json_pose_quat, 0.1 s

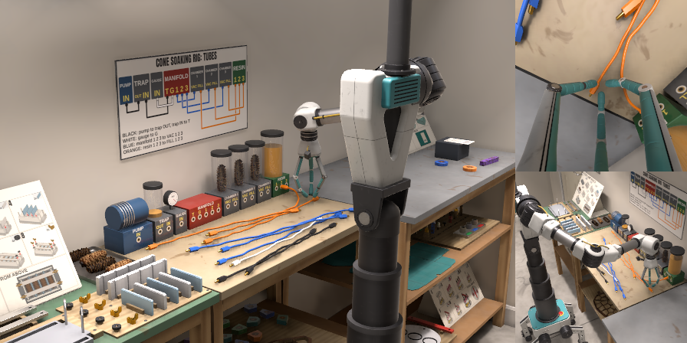R 591 -498 881, 0 -8 -100, 100 5 0, 19, tips 0 -16 200, 14 8 200, -14 8 200. Base. Camera -890 1452 1634, 64 -72 -26, -75 -66 0
{"arm": {"position": [0.591, -0.498, 0.881], "rotation": [0.028, 0.688, 0.725, -0.027], "gripper": 0.019, "thumb": [0.000, -0.016, 0.200], "index": [0.014, 0.008, 0.200], "middle": [-0.014, 0.008, 0.200]}, "base": [0.000, 0.000, 0.000]}

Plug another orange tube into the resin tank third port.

{"arm": {"position": [0.588, -0.497, 0.865], "rotation": [0.027, 0.688, 0.725, -0.027], "index": [0.014, 0.009, 0.200]}}
